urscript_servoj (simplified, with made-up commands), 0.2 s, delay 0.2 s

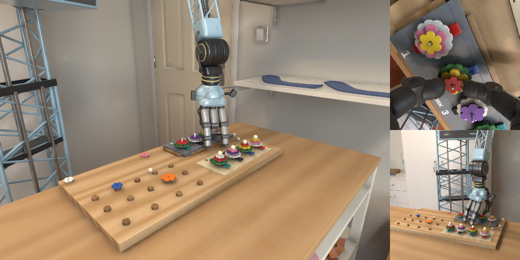R joints -24 77 -20 94 63 28 15, 668 109 63, -7 8 -99, 54 -84 -10, 21, tips 0 -24 158, 30 106 172, 0 20 161, -30 101 173. Torso joints 882. Camera 895 -757 373, -28 90 -32, 95 30 -1
servoj([-0.4113, 1.3360, -0.3447, 1.6324, 1.0973, 0.4877, 0.2607])
rq_move(220)
set_thumb([0.000, -0.024, 0.158])
set_index([0.030, 0.106, 0.172])
set_middle([0.000, 0.020, 0.161])
set_ring([-0.030, 0.101, 0.173])
set_torso([0.882])

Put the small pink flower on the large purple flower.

rq_move(203)
set_thumb([0.000, -0.029, 0.158])
set_index([0.030, 0.119, 0.162])
set_middle([0.000, 0.025, 0.160])
set_ring([-0.030, 0.123, 0.159])
